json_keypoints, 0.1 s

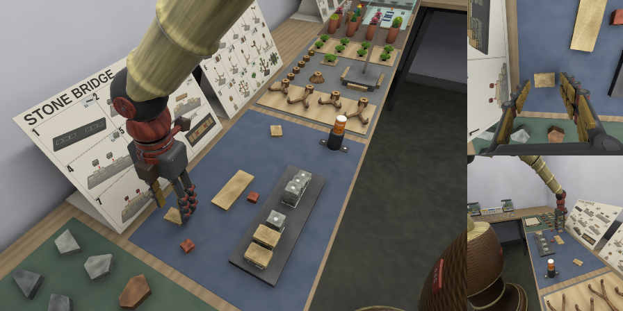R 709 130 48, 1 0 -100, -99 -11 -1, 59. Base. Camera 397 365 545, 39 -60 -70, -86 -51 -4
{"arm": {"points": [708.0, 129.5, 168.3, 748.0, 134.0, 48.6, 669.5, 125.5, 48.1]}, "base": [0.0, 0.0, 0.000]}

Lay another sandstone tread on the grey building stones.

{"arm": {"points": [708.0, 129.7, 153.6, 748.1, 134.2, 33.9, 669.6, 125.7, 33.3]}, "base": [0.1, -0.1, 0.000]}
